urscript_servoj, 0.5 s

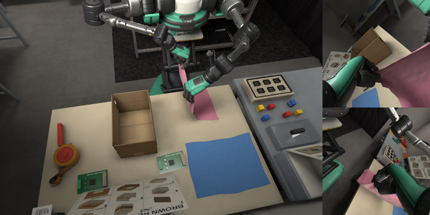R joints 125 64 -112 130 118 -51 -36, 362 -89 1013, 8 1 -100, 0 100 1, 0, tips 14 51 120, 23 53 125, 4 56 126, -12 50 122, -28 52 110. L joints 88 9 -68 62 94 -74 -42, 565 -85 1007, 5 1 -100, -1 100 1, 0, tips 19 -49 121, 22 -60 127, 4 -48 121, -12 -49 121, -27 -52 109. Torso joints 247. Base. Camera 1016 -305 1711, -50 9 -86, 17 99 0
servoj([2.1898, 1.1191, -1.9532, 2.2605, 2.0658, -0.8911, -0.6205]) # right
rq_move(255) # right
set_thumb([0.014, 0.051, 0.120]) # right
set_index([0.023, 0.053, 0.125]) # right
set_middle([0.004, 0.056, 0.126]) # right
set_ring([-0.012, 0.050, 0.122]) # right
set_little([-0.028, 0.052, 0.110]) # right
servoj([1.5427, 0.1606, -1.1816, 1.0806, 1.6389, -1.2951, -0.7312]) # left
rq_move(255) # left
set_thumb([0.019, -0.049, 0.121]) # left
set_index([0.022, -0.060, 0.127]) # left
set_middle([0.004, -0.048, 0.121]) # left
set_ring([-0.012, -0.049, 0.121]) # left
set_little([-0.027, -0.052, 0.109]) # left
set_torso([0.247])
set_base([0.000, 0.000, 0.0000])

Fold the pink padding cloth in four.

servoj([2.1456, 1.1823, -1.9789, 2.2684, 2.0323, -0.8910, -0.6842]) # right
set_thumb([0.020, 0.076, 0.104]) # right
set_index([0.019, 0.035, 0.116]) # right
set_middle([0.005, 0.046, 0.120]) # right
servoj([1.5158, 0.1129, -1.1983, 1.0428, 1.6105, -1.2554, -0.7384]) # left
set_thumb([0.020, -0.076, 0.103]) # left
set_index([0.019, -0.033, 0.115]) # left
set_middle([0.005, -0.047, 0.120]) # left
set_base([0.000, 0.000, 0.0001])
